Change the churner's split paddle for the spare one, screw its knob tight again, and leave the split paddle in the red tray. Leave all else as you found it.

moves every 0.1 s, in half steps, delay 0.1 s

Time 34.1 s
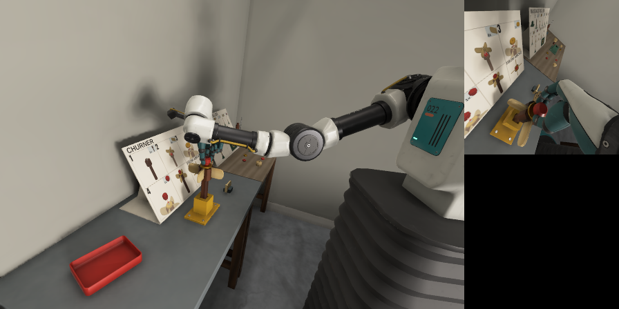C522 R486580429500600499514501599024t516528624i524566625m506567625r490540560l479540554e559547394

R505496497500404502500m500491497r500501497l500500498
R502496498502396500500
R502496498502390500500
R502496498502390500500r499501498l500501499
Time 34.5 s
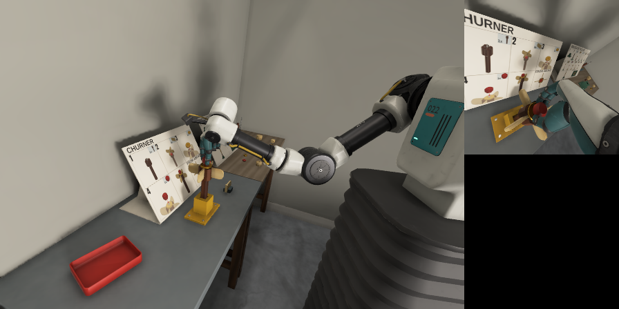C522 R486580429500600499450501587024t516528624i524566625m507567625r491541558l479540552e571563394

R502496498502392502500
R502496500500390502500
R500496500500390500500r500502499l500501499
R500496498500390500500
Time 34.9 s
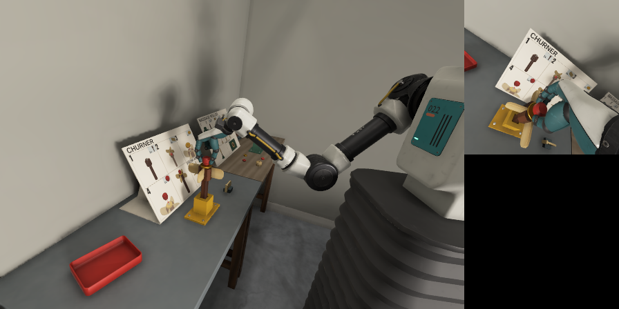C522 R486580429500600500401500516024t516527624i524566625m507567625r490543556l478541551e577569405

R500496498500390500500
R500496498498390500500
R500496498498390500500
R500496498498392500500t499518495
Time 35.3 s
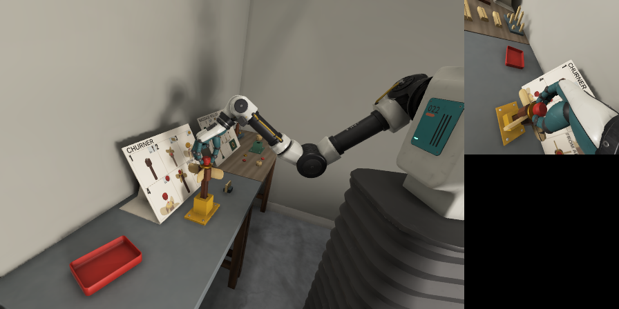C522 R486580429500600501414501450024t516527624i524566625m507567625r490543556l478542551e574564422

R502496498498390500500
R502496498498400500500
R500496498498414500500
R500496498498428500500
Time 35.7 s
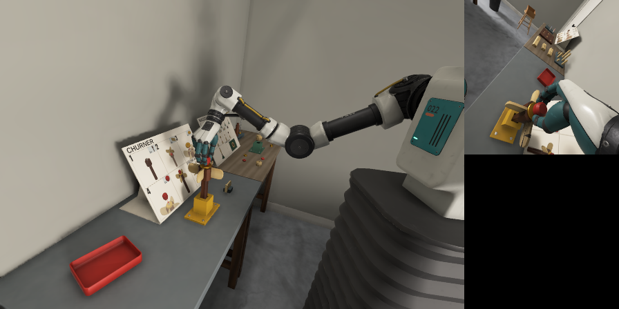C522 R486580429499600501468500405024t516527624i524566625m507567625r490543556l478542551e563549427

R503496497498440498500t499512497i499495499m499495498
R503494497500464498500t500503500i500499500m500499500
R503494497500492498500t500498500i500501500m500501500
R502496498500526500500t500497500i500503500m500504500
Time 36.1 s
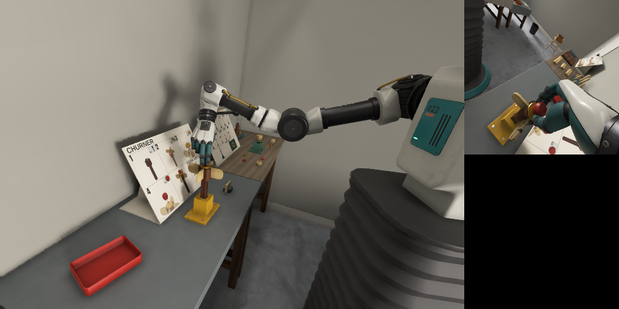C522 R486580429500600500494500400027t517526625i524567626m506568626r490543556l478542551e557538425

R504496499498552500500t499496500i500505500m500505500
R507496497498566500500m500503500
R505496497500580498500r500499502l500499501
R503496497500596498500r500498504l500499504
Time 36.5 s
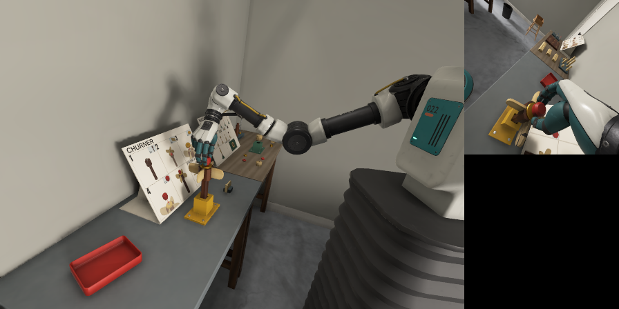C522 R486580430500600500451500413035t516522625i524572626m506572625r490543556l478541551e567554427

R501496494500608500500r500499503l500499503
R503496497500610502500t499500500r500499506l501499505
R501496496500610500500
R500498498500610500500r500500503l500500503
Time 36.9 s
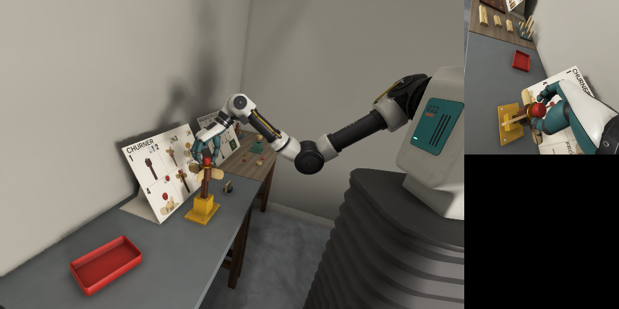C522 R486580429500600499404500473036t516522625i524572626m506572625r490541563l479540557e576567418

R501498496500610500500r500500502l500500502
R500498498500610498500r500500502
R500498498502610498500
R501496496502610498500r500499501l501500501
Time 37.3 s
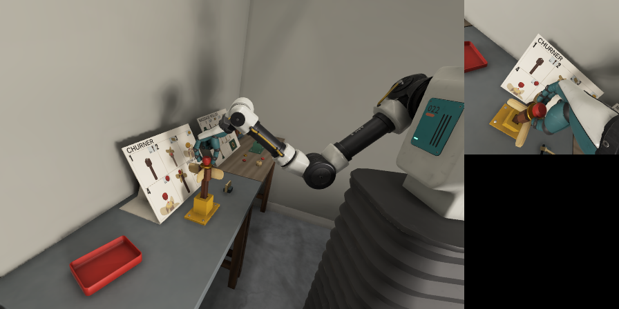C522 R486580430499600499414500551035t515522625i524572626m506572625r490541565l478540559e576568400

R501496496501610496500r500499501
R501496496501610496500l500499501
R501496496502612498500
R501496496502610498500
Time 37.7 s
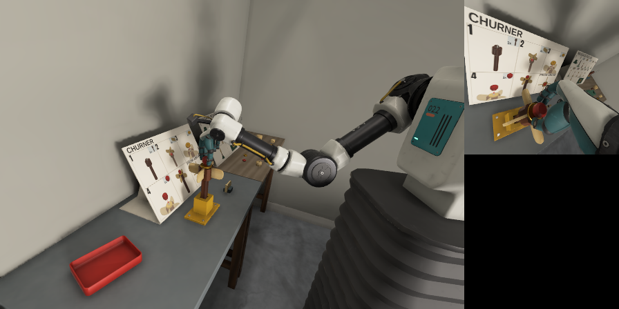C522 R486580429499600499476501597035t515522625i524572626m506572625r490540566l478539560e567558393

R502496498500598498500
R502494500500584498500
R502494498500574498500t500506500i500495500m500496500
R503494497500550500500t500507500i500494500m500495500
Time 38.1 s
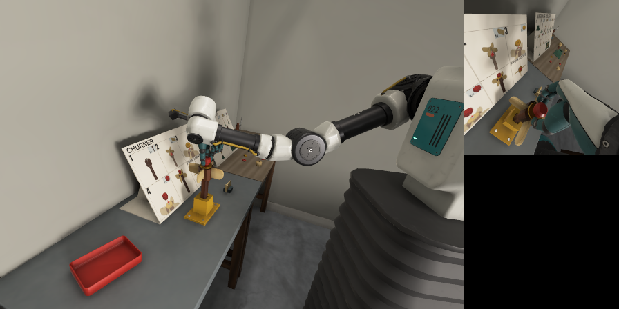C522 R486580429500600500539500592033t515523625i524571626m506571625r490540566l478539560e555541395

Rt500507500i500494500m500495500
R504496499t500503499i500498499m500499499
R504496499500498500500t501510497i499495498m500496498r500500499l501501499
Rt501517495i499492498m500493497r500500497l501500497
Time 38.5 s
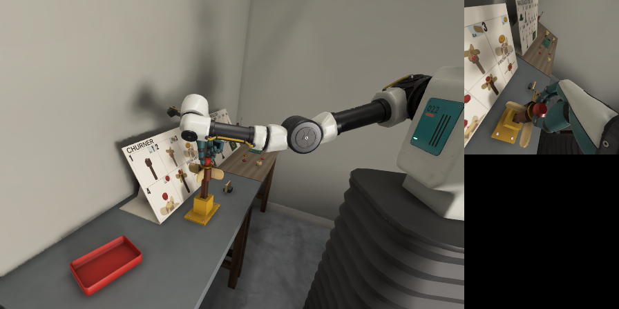C522 R486580429500600500546500589026t515527625i524567625m506568625r490540566l479539560e554538396

Rt501520494i499491498m499491497l501500497
Rr500500497l501500497
Ri498491498m500490497r500500497l501500497
Rr500500497
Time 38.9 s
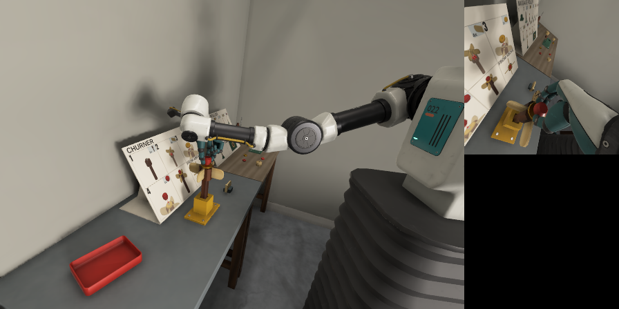C522 R486580429500600500546500589024t515528624i524566625m506568625r490540562l479539556e554538396

Rr500500497l500500498
hold
R503494497i499491497r500501497l500501498
hold
hold
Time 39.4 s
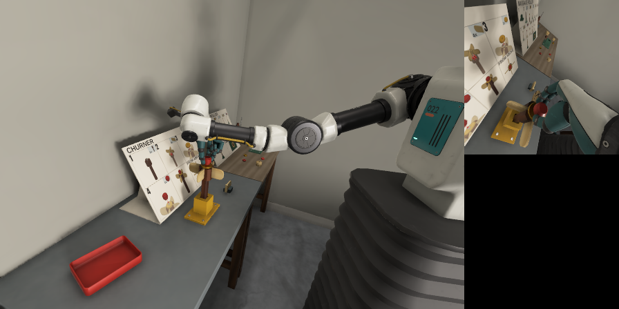C522 R486580429500600500546500589024t515528624i524566625m506568625r491540558l479540553e554538396

R502494498500468500500r499501499l500501499
R502494498500436500500
R505496497500418500500
R505496497500406502500r500502499l500501499
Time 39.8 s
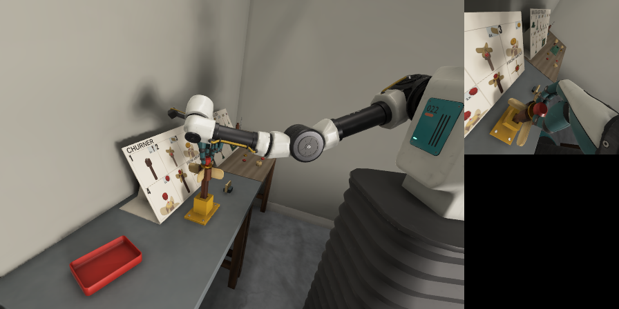C522 R486580429500600499511501599024t516528624i524566625m506567625r490541557l479541552e561550394

R504496499502396502500
R502496498502394500500
R502496500502392500500
R502496500502390500500
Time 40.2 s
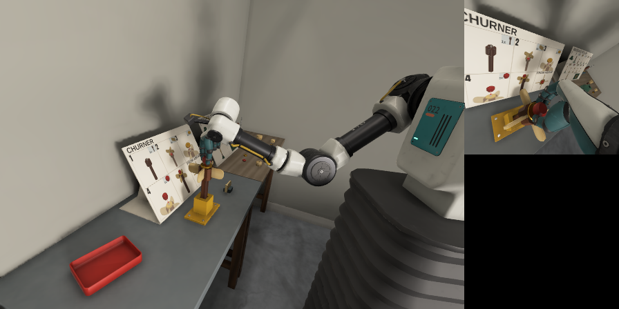C522 R486580429500600499448501585024t516528624i524566625m506567625r490543556l478542551e572564395

R502494498500388502500
R500494498500390500500
R500496498500392500500
R500496498500390502500
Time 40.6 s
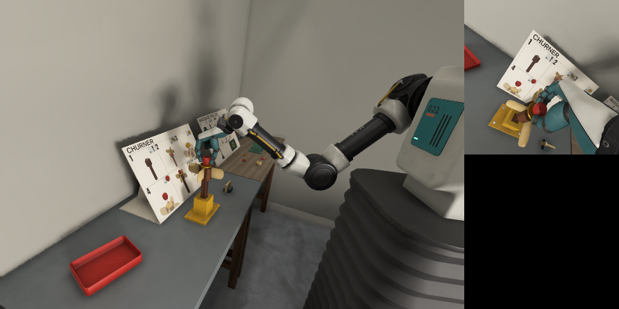C522 R486580429501600501403500522024t516528624i524566625m506567625r490543556l478542551e577569408

R501494496498390502500
R501494496498390500500
R500494498498390500500
R502494498498390500500
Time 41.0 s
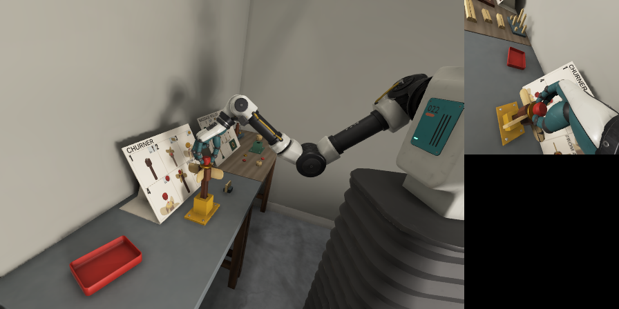C522 R486580429500600501416501446024t516528624i524566625m506567625r490543556l478542551e573562424

R502494498498396500500
R502494498498410500500
R502494498498424500500
R503494497498434500500t499514496i499493499m500494498
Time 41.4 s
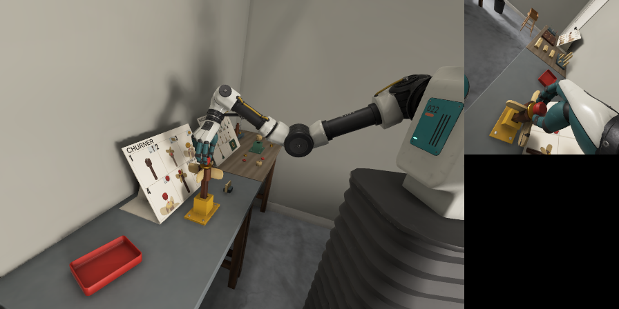C522 R486580430499600500471500404024t516528624i524566625m506567625r490543556l478542551e561546427

R503494497500458500500t500505499i500498499m500498499
R503494497500486500500t500499500i500501500m500501500
R503494497500522500500t500497500i500503500m500503500
R505494497500550500500t500496500i500505500m500505500
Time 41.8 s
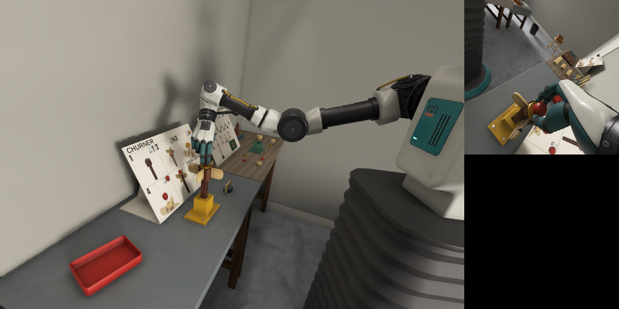C522 R486580429500600500493500400027t517526625i525568625m506568625r490543556l478542551e558541426

R505496497500564500500t500497500
R504496499500580500500t500497500i500501500m500501500r500499501l500499501
R502498498500596500500t499498500r500500503l500500503
R503498497498606500500i499500500r500499504l500499503
